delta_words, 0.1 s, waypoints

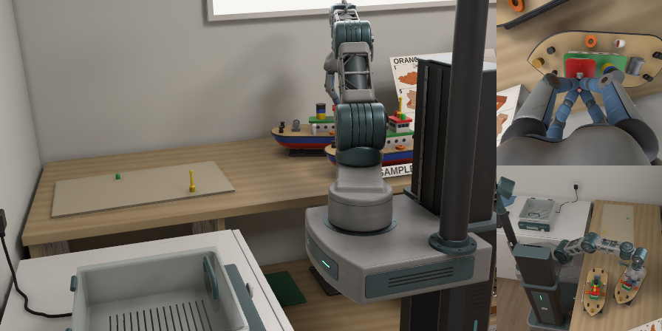R 279 389 1744, 0 100 0, -64 0 77, 8, tips 0 -13 157, 13 0 157, 0 14 157, -14 0 157. Base. Camera 557, -1 32 95, 100 4 0

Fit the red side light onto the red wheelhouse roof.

R down 1 tipaway 0 close 8t500500500i499500500m500499500r501500500 B500500499
